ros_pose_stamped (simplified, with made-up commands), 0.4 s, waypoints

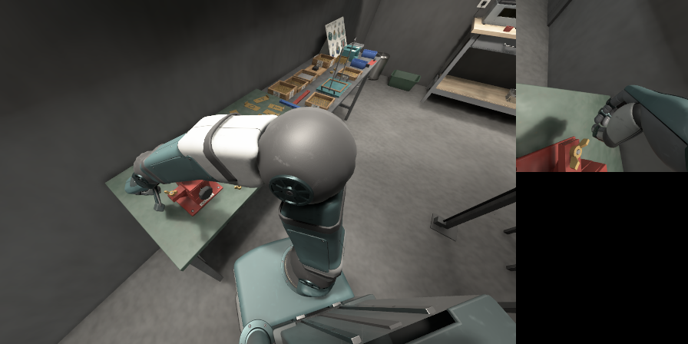R 396 419 143, 34 -8 -94, 23 97 0, 5, tips 16 39 121, 20 55 122, 5 61 123. Base. Camera 12 154 648, 59 -15 -79, -25 -97 0
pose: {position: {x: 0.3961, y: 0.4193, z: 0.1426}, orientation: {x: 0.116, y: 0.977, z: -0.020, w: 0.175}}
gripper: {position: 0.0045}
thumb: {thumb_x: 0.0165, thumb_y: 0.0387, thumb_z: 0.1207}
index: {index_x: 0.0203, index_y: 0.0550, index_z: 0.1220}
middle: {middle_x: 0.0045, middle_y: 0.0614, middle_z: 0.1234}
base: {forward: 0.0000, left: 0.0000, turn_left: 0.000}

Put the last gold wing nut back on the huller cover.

pose: {position: {x: 0.3975, y: 0.3292, z: 0.2306}, orientation: {x: 0.227, y: 0.965, z: -0.023, w: 0.132}}
gripper: {position: 0.0239}
thumb: {thumb_x: 0.0150, thumb_y: 0.0276, thumb_z: 0.1247}
index: {index_x: 0.0208, index_y: 0.0663, index_z: 0.1254}
middle: {middle_x: 0.0045, middle_y: 0.0666, middle_z: 0.1256}
base: {forward: -0.0001, left: 0.0000, turn_left: 0.000}
